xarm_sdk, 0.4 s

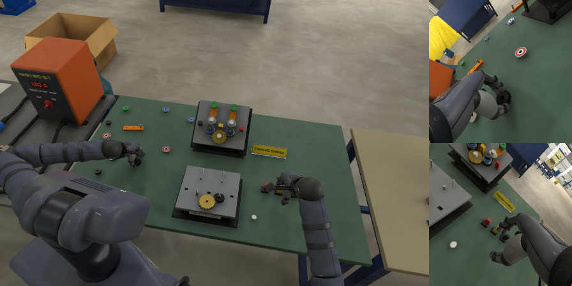R 570 -225 134, 0 0 -100, 87 50 0, 48, tips 15 15 124, 24 78 126, 6 78 125, -10 40 65, -21 39 59. L 453 381 15, 0 0 -100, -92 -39 0, 27, tips 15 -26 124, 24 -68 125, 6 -68 125, -10 -40 64, -21 -39 58. Base. Camera 8 -259 938, 58 33 -74, 53 -85 4
right.set_servo_cartesian([570.2, -225.1, 133.9, 179.9, 0.2, 119.9])
right.set_gripper_position(425)
right.move_thumb(15.3, 15.4, 124.3)
right.move_index(24.2, 78.4, 125.7)
right.move_middle(6.4, 78.4, 125.1)
right.move_ring(-9.8, 39.7, 65.4)
right.move_little(-21.4, 39.3, 59.4)
left.set_servo_cartesian([453.0, 381.5, 15.1, -179.9, -0.3, -67.3])
left.set_gripper_position(235)
left.move_thumb(15.1, -26.0, 124.3)
left.move_index(24.0, -67.6, 125.3)
left.move_middle(6.1, -67.6, 125.3)
left.move_ring(-9.8, -40.2, 64.0)
left.move_little(-21.0, -39.4, 58.1)
base.move(0.0, 0.0, 0.0)

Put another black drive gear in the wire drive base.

right.set_gripper_position(428)
right.move_thumb(15.4, 14.7, 124.3)
right.move_index(23.4, 78.8, 124.8)
right.move_middle(6.4, 78.5, 125.0)
right.move_ring(-9.9, 39.9, 65.1)
right.move_little(-21.3, 39.2, 59.1)
left.set_servo_cartesian([456.8, 362.7, 32.7, -180.0, 0.2, -68.2])
left.set_gripper_position(102)
left.move_thumb(16.3, -39.2, 121.4)
left.move_index(22.9, -60.6, 124.3)
left.move_middle(6.1, -61.1, 122.9)
left.move_ring(-9.7, -40.2, 60.0)
left.move_little(-20.0, -39.4, 55.1)
